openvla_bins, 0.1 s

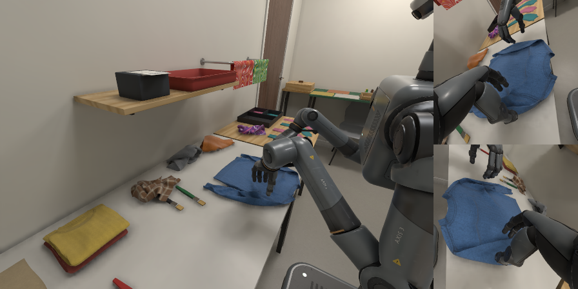R 318 58 948, -1 90 44, -97 10 -22, 47, tips 17 15 124, 26 78 125, 6 79 125, -15 79 121. L 183 153 724, -1 90 43, 5 43 -90, 60, tips 17 -9 123, 27 -85 125, 6 -85 125, -16 -85 121. Base. Camera 1317, 2 -90 -43

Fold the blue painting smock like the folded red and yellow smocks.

118 121 134 128 137 132 125 128 128 128 128 128 128 128 128 128 128 128 128 115 125 131 128 128 128 160 128 128 128 128 128 128 128 128 128 128 128 128 128 128 128
